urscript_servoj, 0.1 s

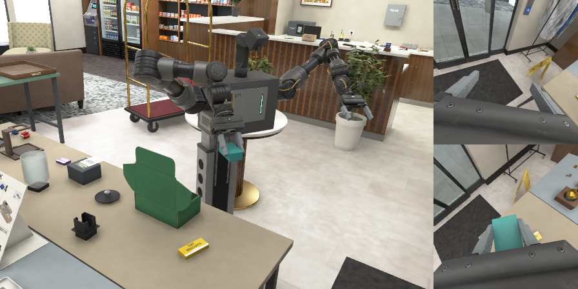R joints 141 49 -118 127 -73 -9 -10, 546 -341 405, 67 -7 -74, -11 -99 0, 49. L joints 22 122 -24 143 -15 -14 -56, 448 404 399, 84 -22 -50, -23 -97 5, 110. Torso joints 755. Base. Camera 1451 -949 904, -79 47 -40, 49 87 5
servoj([2.4565, 0.8540, -2.0638, 2.2121, -1.2768, -0.1566, -0.1734]) # right
rq_move(140) # right
servoj([0.3773, 2.1283, -0.4130, 2.4940, -0.2626, -0.2501, -0.9734]) # left
rq_move(0) # left
set_torso([0.755])
set_base([0.000, 0.000, 0.0000])

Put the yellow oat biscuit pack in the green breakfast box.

servoj([2.4605, 0.8592, -2.0635, 2.2189, -1.2793, -0.1557, -0.1717]) # right
rq_move(166) # right
servoj([0.3778, 2.1299, -0.4117, 2.4969, -0.2628, -0.2522, -0.9714]) # left
set_base([-0.010, 0.000, -0.1025])
